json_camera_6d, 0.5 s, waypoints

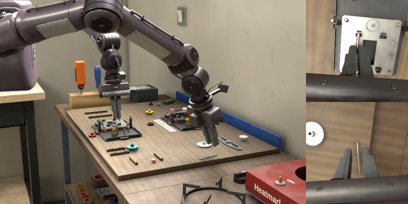R 183 120 1263, 29 86 41, 56 20 -81, 17. L -138 51 1569, 11 99 -1, -92 10 -38, 3. Base. Camera 487, -1 -97 -24
{"right": {"position": [0.183, 0.120, 1.263], "rotation": [0.779, -0.463, 0.423, 0.556, 0.196, -0.808], "gripper": 0.017}, "left": {"position": [-0.138, 0.051, 1.569], "rotation": [0.375, -0.049, -0.926, -0.921, 0.098, -0.378], "gripper": 0.003}, "base": [0.000, 0.000, 0.000]}

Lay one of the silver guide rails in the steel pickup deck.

{"right": {"position": [0.183, 0.120, 1.263], "rotation": [0.779, -0.463, 0.423, 0.556, 0.197, -0.808], "gripper": 0.017}, "left": {"position": [-0.138, 0.054, 1.568], "rotation": [0.368, -0.048, -0.929, -0.924, 0.095, -0.371], "gripper": 0.000}, "base": [0.000, 0.000, 0.000]}
